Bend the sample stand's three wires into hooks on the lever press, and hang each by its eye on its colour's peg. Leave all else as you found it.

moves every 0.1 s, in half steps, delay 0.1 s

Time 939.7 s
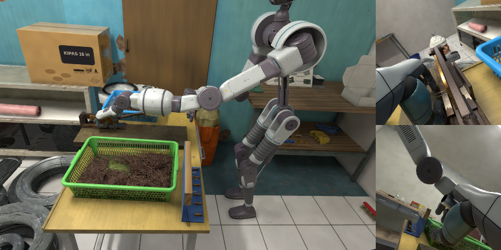C532 R524672549502554416490416446031t521535653i530594656m506581654e617677664 L401695537495599513599504510012t524465633i526419635m509446592e542627515

R504558493490502508500i500472496
R504556493i500473495
R506552495490500508500i499474495
R505550496i499477494
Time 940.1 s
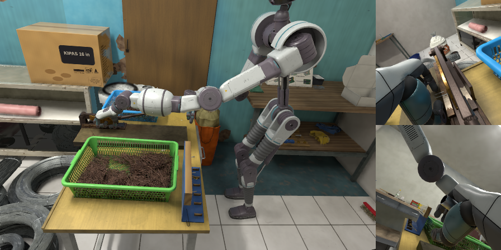C532 R524674549501554416491416446026t521535653i531583655m506581654e616676666 L401694537494599513599504510012t524465633i526419635m509446592e542627515

Ri499479495
hold
hold
hold
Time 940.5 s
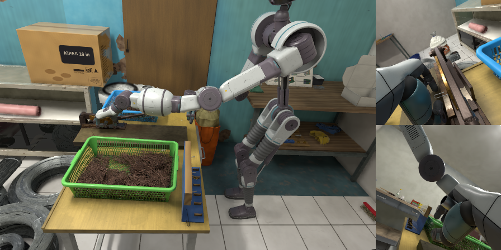C532 R524675549500555416491417445023t521536653i530578654m506581654e616676666 L401694537494599513599504510012t524465633i526419635m509446592e542627515

Ri499483496
hold
Ri499484496 L493498500
L489500498
L488500499
Ri500485496
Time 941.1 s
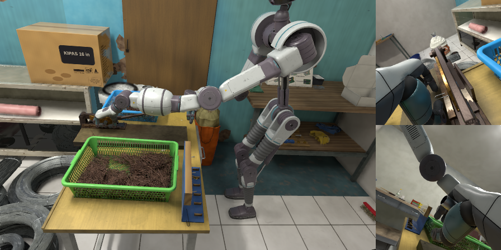C532 R524675549500555416492417445023t521536653i529578654m506581654e616676666 L401693537494599513599504510012t524465633i526419635m509446592e542626515

Ri500485497
Ri500486497
hold
Ri500486497
R504550498
R506552499i500487497
R507554497
Ri499486497
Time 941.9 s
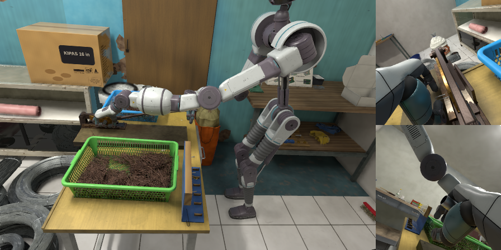C532 R524675549500555416492417445024t521536653i530580655m506581654e616676666 L400693537494599513599505510012t524465633i526419635m509446592e541625516

R505554496
hold
hold
R502528497487500501500
R502504497488500497500
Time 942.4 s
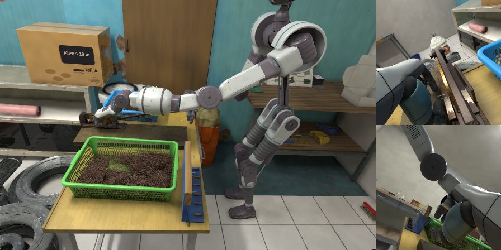C532 R524675549500555416492417445025t521536653i529581655m506581654e616676666 L400693537494599513599505510012t524465633i526419635m509446592e541625516

R499480497487500494500
R497462498487500494500e507502483
R497462501489500495500i500498499
R502478501i501510502
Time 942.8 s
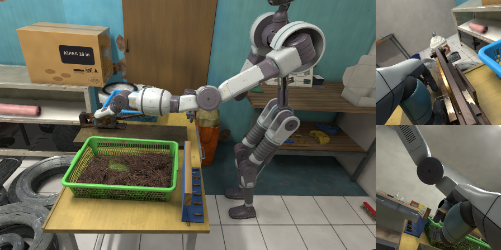C532 R523671548503553415488416447017t521536653i529567652m506581654e615676667 L399693537494599513599504510012t524465633i526419635m509446592e541626515

R503498499i501513503
Ri500511502
hold
Ri500502500 L503510499
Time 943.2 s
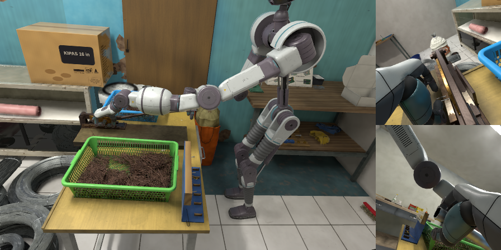C532 R523667548503551414487415449023t521536653i530578654m506581654e615676666 L399692537494599513599505510012t524465633i526419635m509446592e541625515

hold
R502504501
hold
R502506501 L504512501
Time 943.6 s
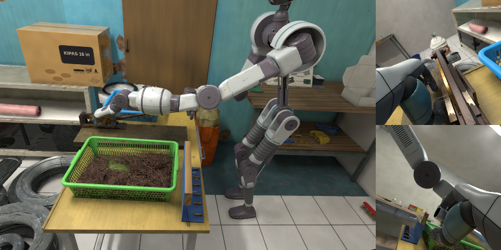C532 R523667548503551414487415449024t521536653i530580654m506581654e616676666 L399692537494599513599505510012t524465633i526419635m509446592e541625515

L507514500
R503508499 L510514500
L507510500
hold
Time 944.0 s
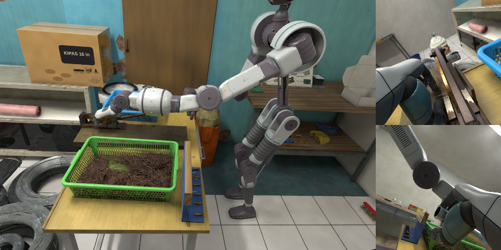C532 R524667548503551414487415449024t521536653i530580654m506581654e616676666 L400694537494599513599505510012t524465633i526419635m509446592e542626515

hold
hold
hold
R502502501 Lt500498500i500503500
R502500501 Lt500496500i500505500
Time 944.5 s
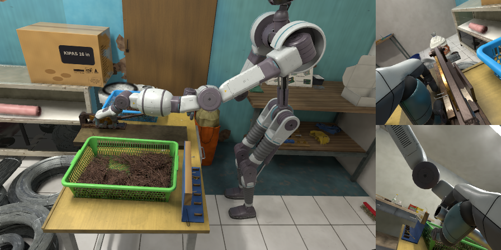C532 R524668548503551414487415449024t521536653i530580654m506581654e616676666 L401694537494599513599505510012t524465633i526419635m509446592e542627515

R500498500
R500498500499500497500 Lt500497500i501505500
R500496500 Li501505500
R500494500 Lt500498500i501505500
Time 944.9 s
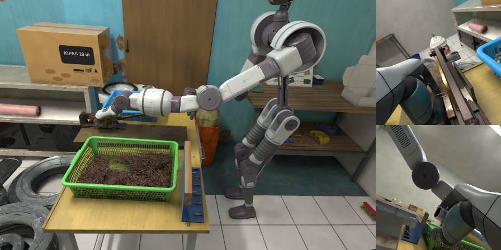C532 R524667548504551414486415449024t521536653i530580654m506581654e616676666 L401694537494599513599505510005t524461633i526424635m509446592e542627515

R498490499 Lt500497500i500505500
R497486501499500497500 Lt500496500i500505500
R497474501500500493500 Lt500496500i500500499
R494462501501500491500 Lt500496500
